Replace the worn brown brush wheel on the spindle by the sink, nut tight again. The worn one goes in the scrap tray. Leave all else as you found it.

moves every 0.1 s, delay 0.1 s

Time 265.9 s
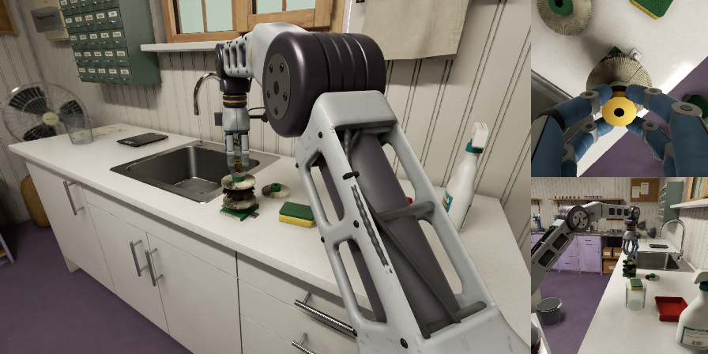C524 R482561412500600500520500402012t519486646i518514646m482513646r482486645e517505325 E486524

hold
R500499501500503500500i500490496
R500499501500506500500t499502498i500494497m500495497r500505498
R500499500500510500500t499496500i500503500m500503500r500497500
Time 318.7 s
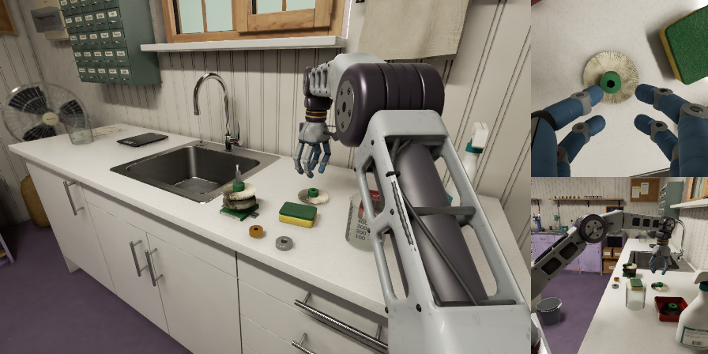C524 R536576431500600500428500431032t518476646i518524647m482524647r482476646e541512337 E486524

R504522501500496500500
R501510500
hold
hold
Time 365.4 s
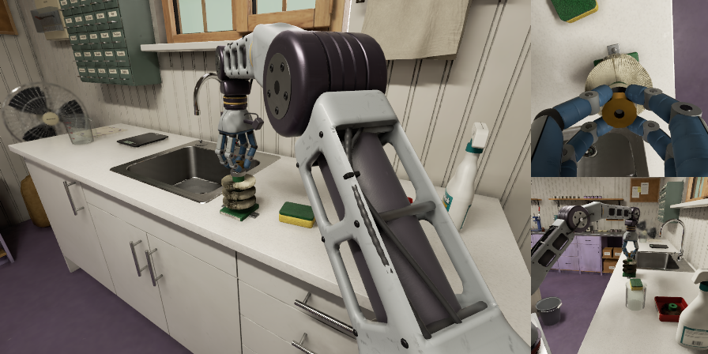C524 R482563412500600500427500431012t519486646i518514646m482515646r482486646e517505325 E486524

R500500500500561500500t499506497i500488495m500490496r500512495
R500500500499560500500t499506497i500487495m500489496r500513495
R500500500499560500500t499507497
R500499500499561500500m500489496
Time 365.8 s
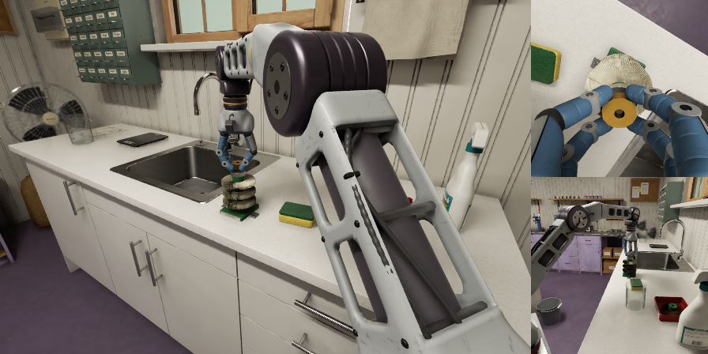C524 R482563412500600500401500514011t519486645i518514646m482514646r482486646e517505324 E486524

R500499500500561500500
R500500500500560500500
R500500500500560500500
R500499500499560501500
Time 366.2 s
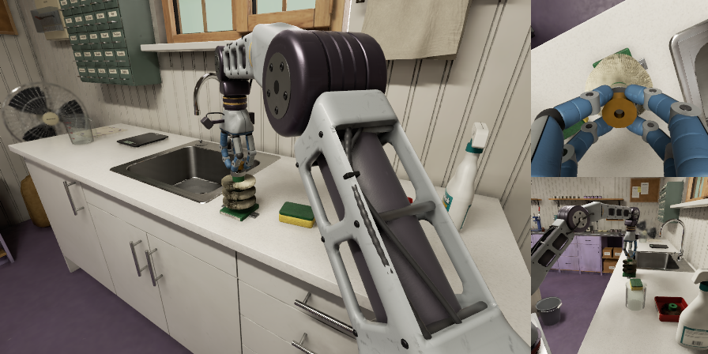C524 R482563412500600500449500586011t519487645i518513646m482514645r482486646e517505324 E486524

R500499500499560501500
R500499500500561500500
R500499500500561500500
R500499500499560500500
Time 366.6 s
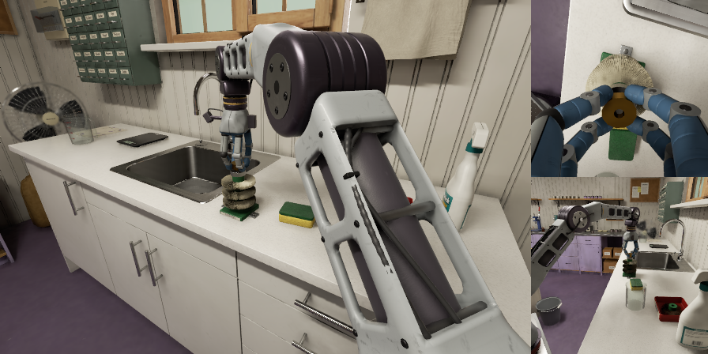C524 R482563412500600500535500594011t519486645i518513646m482514645r482486646e517505325 E486524

R500499500499560500500
R500500500500561500500
R500500500500561500500
R500499500500560500500
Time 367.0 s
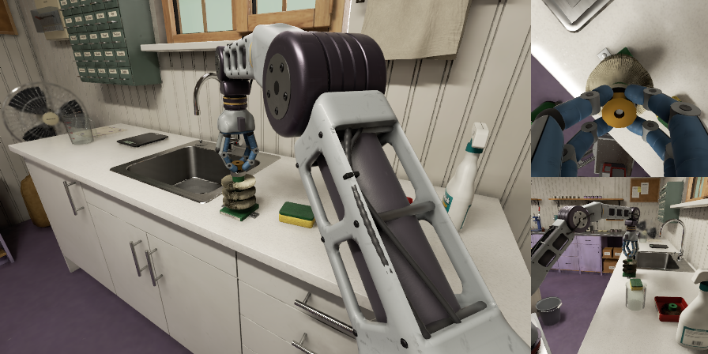C524 R482563412500600500595500531011t519486645i518513646m482514645r482486646e517505325 E486524

R500499500499560500500
R500500500499560500500
R500500500500561500500
R500499500500557500500
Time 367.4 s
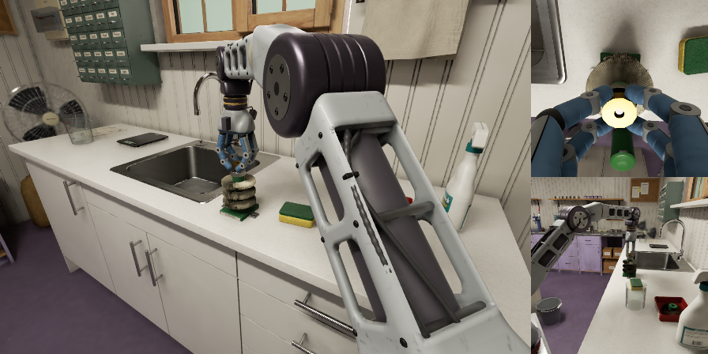C524 R482563412500600500584500445011t519487645i518513646m482514645r482486646e517505325 E486524

R500499500500535500500
R500499500500513500500t500505498i500489496m500491497r500511496
Rt500504499i500491497m500493498r500509497
hold
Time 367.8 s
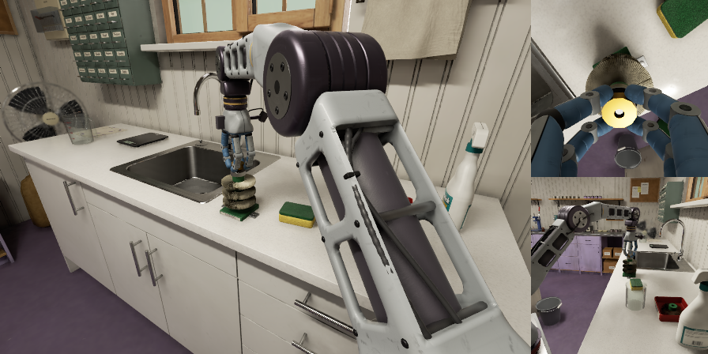C524 R482563412500600500553500415011t519486645i518514646m482514646r482486646e517505325 E486524

hold
Rr500510496
hold
hold
R500499500
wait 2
R500499500500497500500t500502499i500495498m500496499r500505498
R500499500500494500500t500500499i500499500m500499500r500501500
R500499500500491500500t500499500i500501500m500501500r500499500
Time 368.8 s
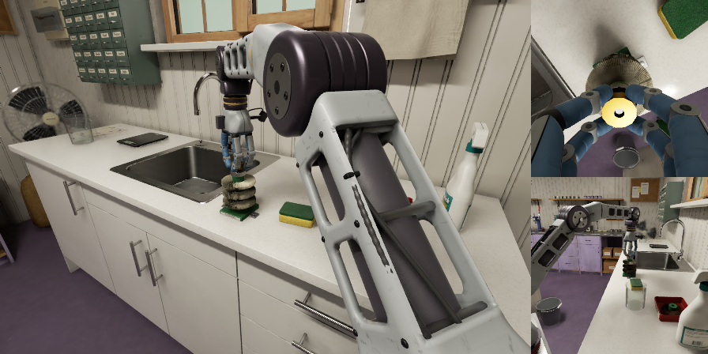C524 R482563412500600500556500417012t519486646i518514646m482514646r482485646e517505325 E486524

R500499500500486500500
R500499501500470500500t500499500i500501499m500502499r500499499
R500500500501454500500t500498500m500502500
R500500500501446500500t499494500i500505500m500505500r500495500
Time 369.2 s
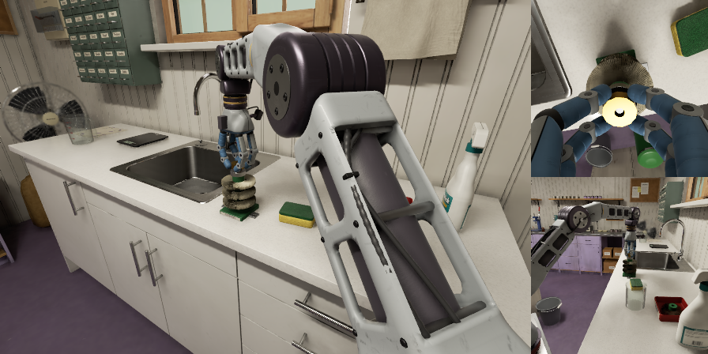C524 R482562412500600500580500440016t519485646i518516646m482517646r482483646e517505325 E486524

R500500500500444500500t499493500i500508500m500507500r500493500
R500501500500443500500m500506500r500494500
R500500500500443500500i500503500m500503500r500497500
R500500500501444500500t500499500
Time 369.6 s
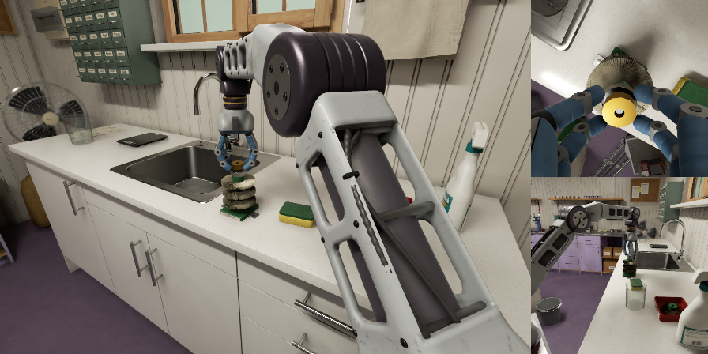C524 R482562412500600500598500519030t519478646i518523646m482523646r482477646e517505325 E486524

R500501500501444500500
R500500500500443500500
R500500500500443500500
R500500500500444500500
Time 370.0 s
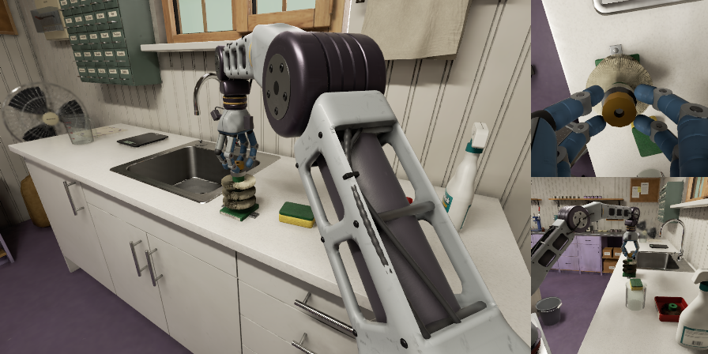C524 R482563412500600500551500586030t519477646i518523646m482523646r482477646e517505325 E486524

R500499500501444500500
R500500500500444500500
R500499500500444500500
R500501500500444500500
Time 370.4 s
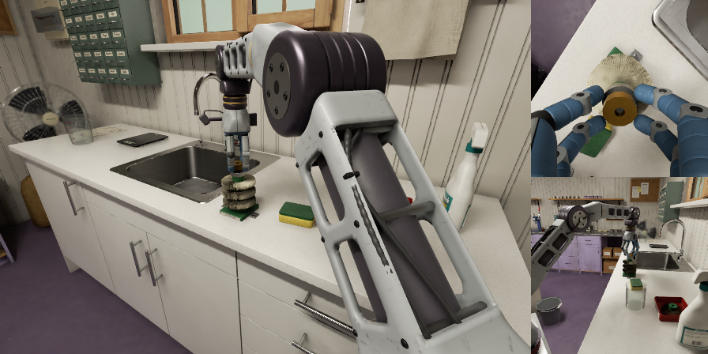C524 R482562412500600500471500596030t519477646i518523646m482523646r482477646e517505325 E486524

R500500500501447500500
R500500500500466500500
hold
hold
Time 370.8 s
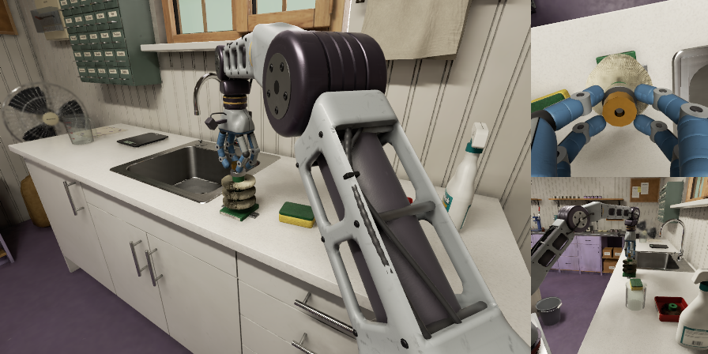C524 R482562412500600500421500561030t519477646i518523646m482523646r482477646e517505325 E486524

hold
R500500500500501500500t500502500i500497500m500497500r500503500
R500500500500502500500t500503500i500495500m500496500r500504500
R500500500500503500500r500504500
R500500500500505500500t500503500i500495500m500496500r500504500
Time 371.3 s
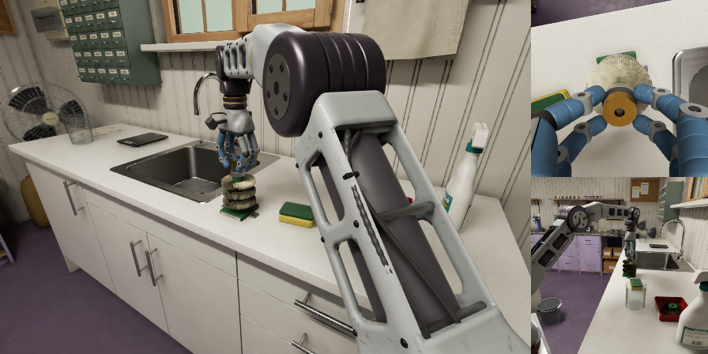C524 R482562412500600500422500562026t519479646i518521646m482521646r482479646e517505325 E486524

R500500500500508500500t500503500i500495500m500496500r500504500
R500500500500513500500t500503501i500495500m500496500r500504500
R500500500500530500500t500503501i500495500m500496500r500504500
R500500500500546500500t500504500i500501500m500501500r500499500
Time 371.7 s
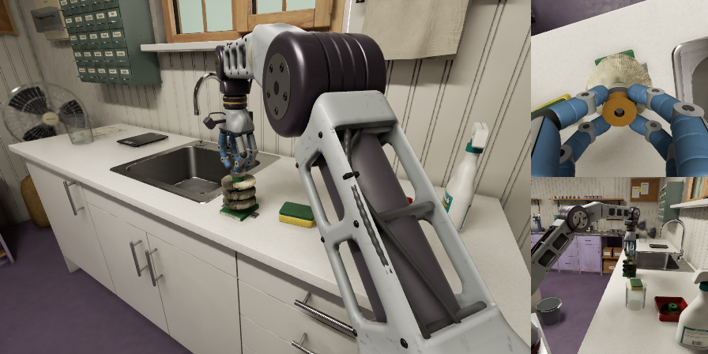C524 R482562412500600500430500572018t519482646i518516647m482517646r482483646e517505325 E486524

R500500500500551500500t500501500i500498500m500499500r500501500
R500501500500549500500t500508496i500486494m500487495r500514495
R500501500500547500500t500516493i500475488m500475489r500525489
R501500500500546500500i500477489m500478490r500523489
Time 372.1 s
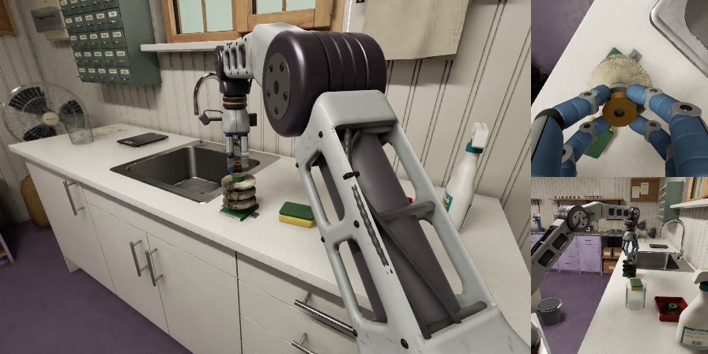C524 R482562412500600500493500600013t519485646i518514647m482516646r482484646e517505325 E486524

R500500500500547501500i500477489r500523489
R500499500500547501500i500477489m500480491r500523489
R500499500499544500500t499513494i500476489
R500499500499540500500i500476488m500479490r500524488
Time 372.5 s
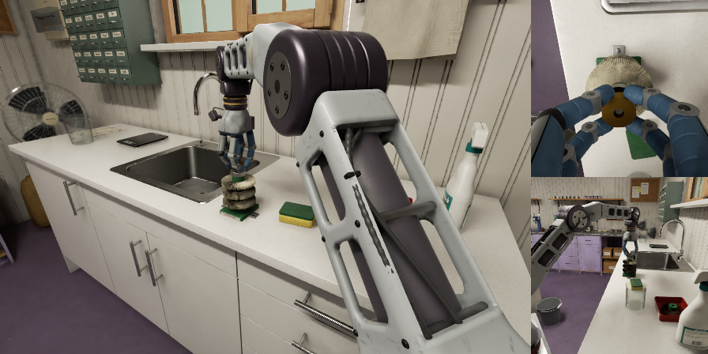C524 R482563412500600501558500581008t519488645i518512646m482512645r482486646e517504324 E486524

R500499500500534500500t499514494r500525488
R500499500500527500500i500475487m500478489
R500499500500516500500t499515493r500526487
Ri500473486m500476488r500527486
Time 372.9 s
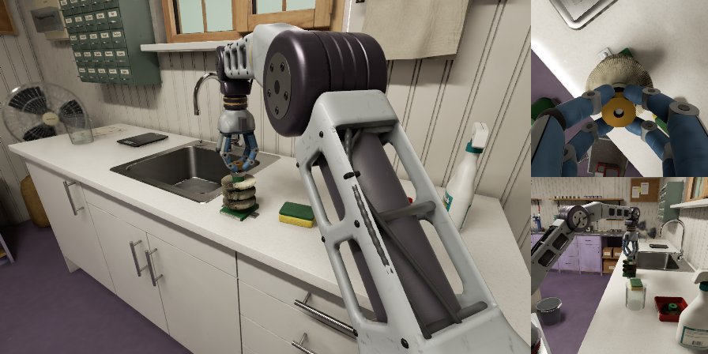C524 R482563412500600500590500543008t520488645i518512646m482512645r482487646e517505325 E486524

Rt499518491i500471484m500473486r500530484
hold
R499499500500501500500
R499499500500504500500t498517491i500471483
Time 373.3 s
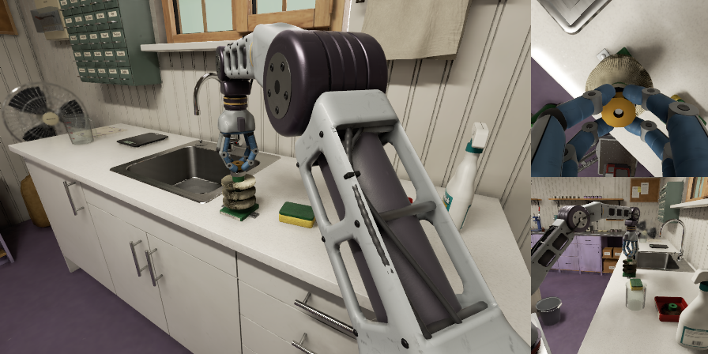C524 R482563412500600500592500538006t520489645i518511646m482511645r482487646e517504324 E486524

R499499500500508500500
R500499500500513500500
R500499500500517500500
R499499500500516500500
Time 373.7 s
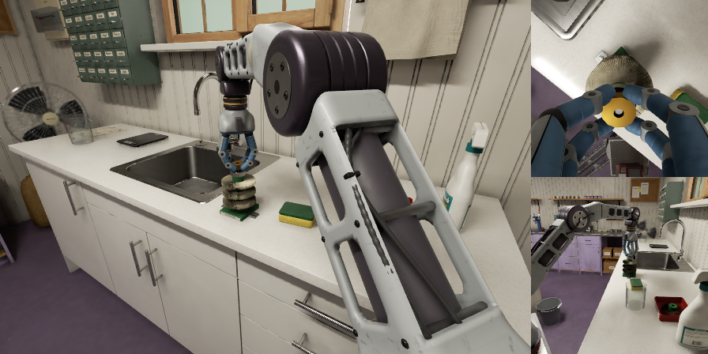C524 R482563412500600500597500525006t520489645i518511646m482512645r482487646e517504324 E486524

R499499500500513500500
R500499500500510500500
R500499500500508500500
R500499500500506500500
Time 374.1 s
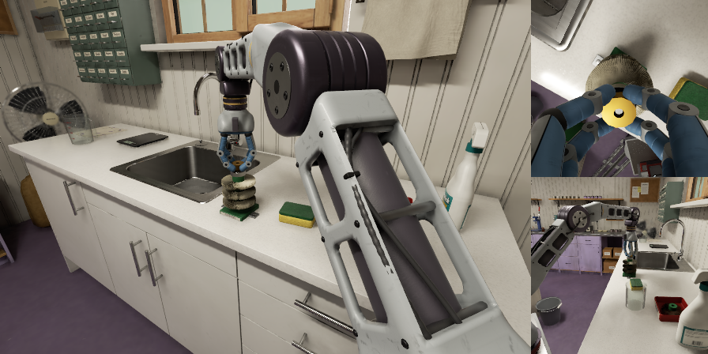C524 R482563412501600500600499508006t520489645i518511646m482512645r482487645e517504324 E486524

R499499500500505500500
R499499500500504500500i501471483m501473485r501529483
R500499500500503501500
R500499500500503501500
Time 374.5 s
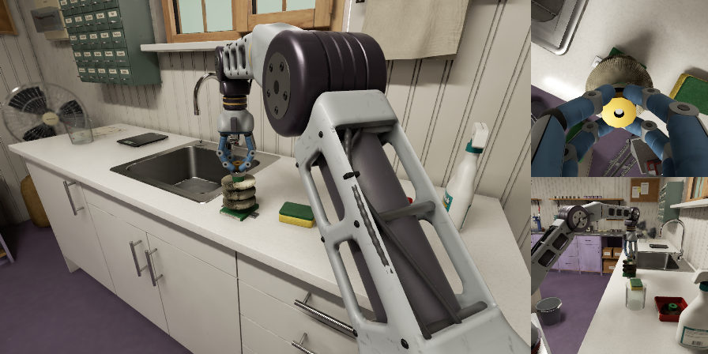C524 R482563412501600500600499502006t520489645i518512646m482512645r482488645e517505324 E486524

R500499500500503500500i501471483m501473485r501529483
R500499500500503500500i501471483m501473485r501529483
R499499500500503500500i501471483m501473485r501529483
R499499500499504500500i501471483m501473485r501529483
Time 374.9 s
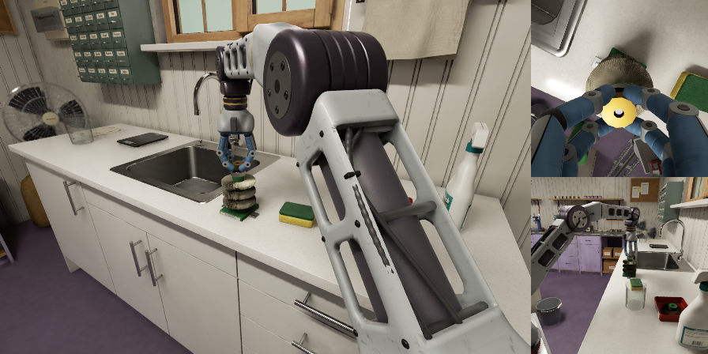C524 R482563412500600500600500499006t520489645i518511646m482512645r482488645e517504324 E486524

Ri501471483m501473485r501529483
R500499500500503500500i501471483m501473485r501529483
R500500500500500500500i501471483m502473485r501529483
Ri502471483m502473485r502529483
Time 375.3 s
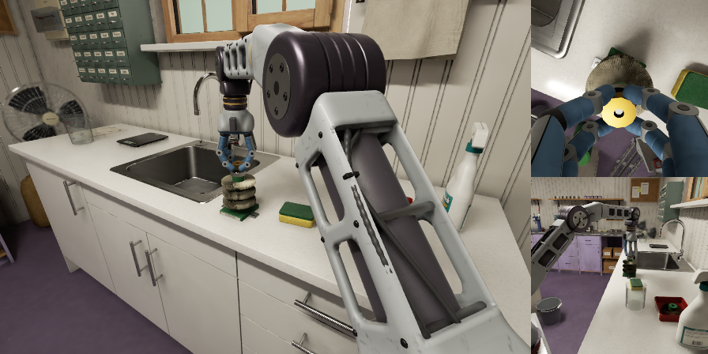C524 R482563412501600500600499497006t520489645i518511645m482512645r482488645e517505325 E486524

Ri502471483m502473485r502529483
Ri502471483m502473485r502529483
Ri502471483m502473485r502529483
Rt499512495i501479490m501480491r501522490
R500499500t500503499i500493498m500494498r500507498
Rt500499500i500500501m500501500r500499500
Ri500500499
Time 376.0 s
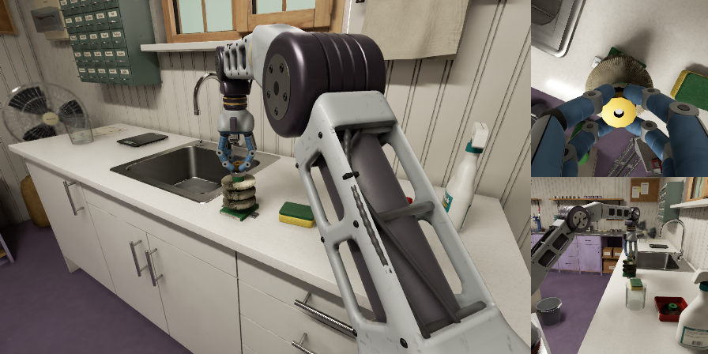C524 R482563412501600500600499498008t520488645i518512646m482512646r482487646e517505325 E486524

R500499500t500500499i500500499r500500499
Rt500500499i500501499m500500499r500500499
R500496499t499497499i500503499m500502499r500499499
R500484499t499491501i500509500m500507500r500494500
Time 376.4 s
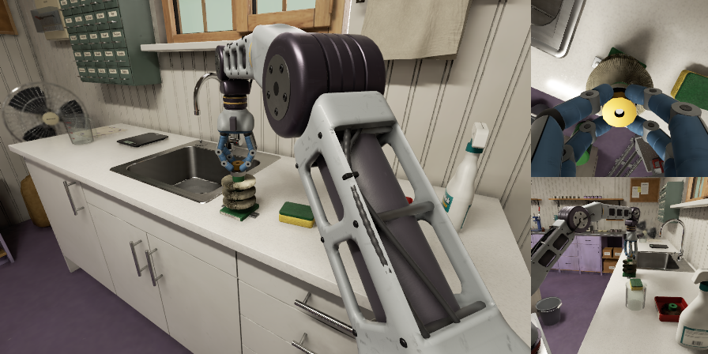C524 R482563412500600500600500497011t520487645i518514646m482515646r482484646e517505325 E486524

R501473496t498486501i500513500m500513500r500489500
R505469486t499485501i500515500m500514501r500486500
R510471473t499488501i500512501m500513501r500487501
R515478459t500490501i500510501m500511501r500489501
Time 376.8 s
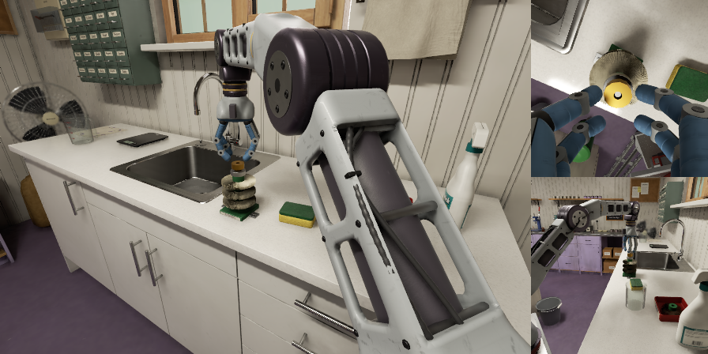C524 R483553409500600500600500497038t518473646i518527646m482526646r482474646e518503323 E486524

R517487454500500500500t500493500i500507500m500508500r500492500
R515491461i500505500m500505500
R511494473t500498500
R505497486r500499500
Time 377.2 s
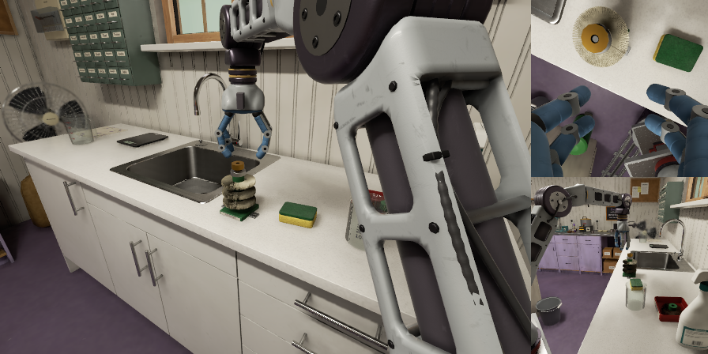C524 R490546392500600500600500497058t518463646i518537647m482537647r482463647e525488305 E486524

hold
hold
hold
hold
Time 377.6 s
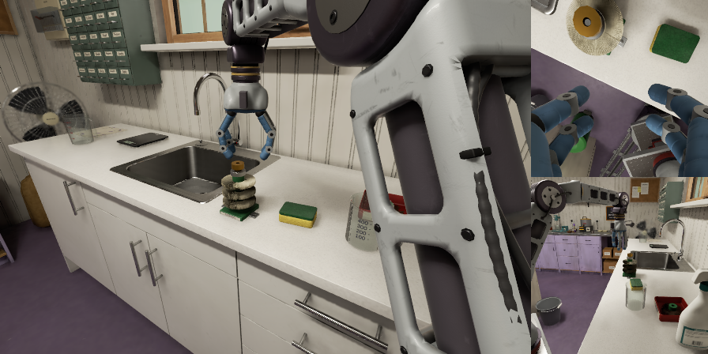C524 R491545389500600500600500497060t518462647i518538647m482537647r482462646e526486301 E486524

hold
hold
hold
hold
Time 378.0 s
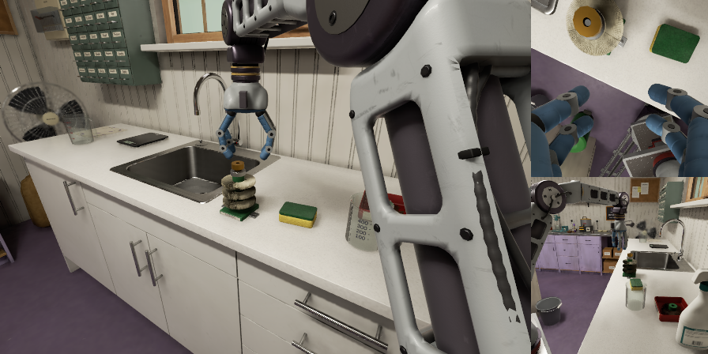C524 R491545389500600500600500497060t518462647i518538647m482537647r482462646e526486301 E486524

hold
hold
hold
hold
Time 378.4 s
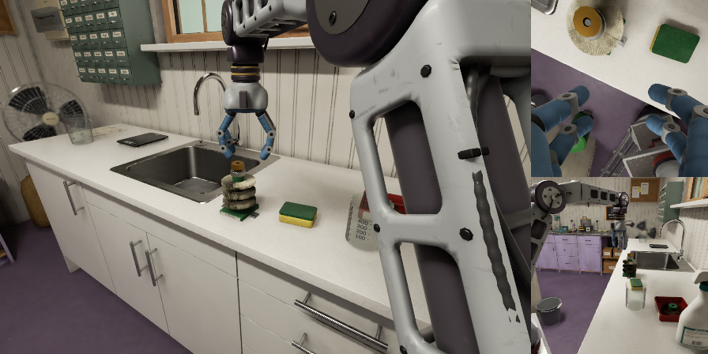C524 R491545389500600500600500497060t518462647i518538647m482537647r482462646e526486301 E486524

done
